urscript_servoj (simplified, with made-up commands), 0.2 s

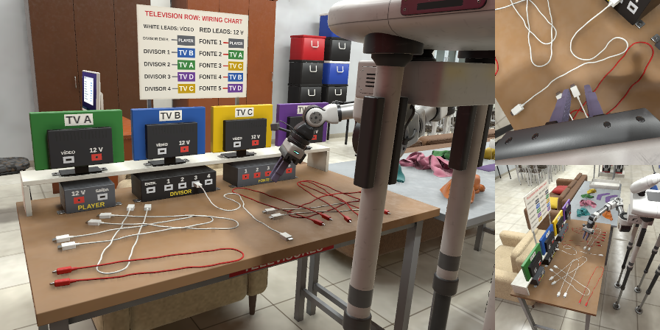R joints 81 101 -92 140 97 -50 -5, 604 38 119, 25 44 -86, 89 -46 2, 27. Torso joints 642. Base. Camera -398 771 467, 82 -52 -25, -53 -85 3
servoj([1.4118, 1.7635, -1.6122, 2.4397, 1.6866, -0.8660, -0.0893])
rq_move(193)
set_torso([0.642])
set_base([0.000, 0.000, 0.0000])

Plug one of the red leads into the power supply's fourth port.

servoj([1.5493, 1.5609, -1.5675, 2.3885, 1.8565, -1.1307, -0.6427])
set_torso([0.646])
set_base([0.000, 0.000, -0.0003])
